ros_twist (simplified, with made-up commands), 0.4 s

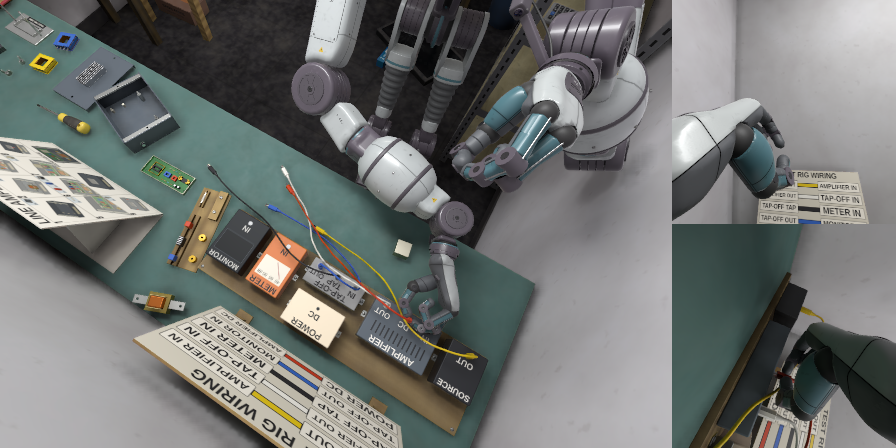R 817 145 882, 81 -55 -21, 56 83 3, 0, tips 24 44 133, 27 70 136, 9 56 79. L 688 70 1311, 68 -51 -52, -69 -21 -70, 5, tips 24 -40 133, 27 -77 135, 8 -54 93. Base. Camera 908 -16 1650, -32 -9 -94, -33 94 3

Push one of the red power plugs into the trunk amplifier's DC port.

right_twist: {linear: {x: -0.007, y: 0.002, z: -0.003}, angular: {x: 0.10, y: 0.14, z: 0.00}}
right_gripper: {position: 0.000}
right_thumb: {thumb_x: 0.000, thumb_y: 0.000, thumb_z: 0.000}
right_index: {index_x: 0.000, index_y: 0.000, index_z: 0.000}
right_middle: {middle_x: 0.000, middle_y: 0.000, middle_z: 0.000}
left_twist: {linear: {x: 0.000, y: 0.000, z: 0.000}, angular: {x: 0.00, y: 0.00, z: 0.00}}
left_gripper: {position: 0.005}
left_thumb: {thumb_x: 0.000, thumb_y: 0.000, thumb_z: 0.000}
left_index: {index_x: 0.000, index_y: 0.000, index_z: 0.000}
left_middle: {middle_x: 0.000, middle_y: 0.000, middle_z: 0.000}
cmd_vel: {linear: {x: 0.000, y: 0.000}, angular: {z: 0.000}}
